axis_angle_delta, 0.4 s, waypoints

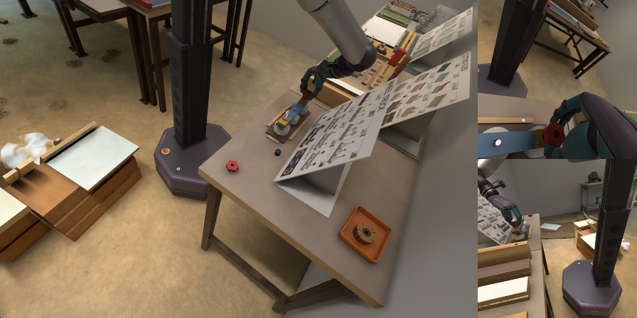R 433 187 923, 0 -1 -100, -96 28 0, 31, tips 15 23 124, 24 68 125, 7 69 125, -10 41 58, -22 40 53. Base. Camera 794 -542 1412, -40 48 -78, 61 77 17

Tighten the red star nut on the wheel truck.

position: 0.0 0.0 0.0; rotation: 0.00 0.00 -1.00 61.3; gripper: 1.6; thumb: 0.3 2.3 -0.7; index: -0.1 -1.1 -0.3; middle: -0.1 -1.2 -0.4; ring: 0.0 0.2 -0.2; little: 0.0 0.1 -0.2
base: 0.0 0.0 0.0
